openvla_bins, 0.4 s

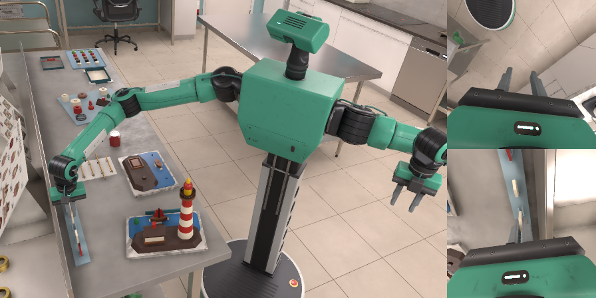R -552 233 1341, -10 83 56, -88 19 -43, 5. L 514 157 1058, -11 81 57, 88 35 -33, 40. Base. Camera 1085, 10 -82 -56

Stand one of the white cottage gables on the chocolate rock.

141 82 118 129 113 119 0 128 128 128 128 128 128 93 128 128 128
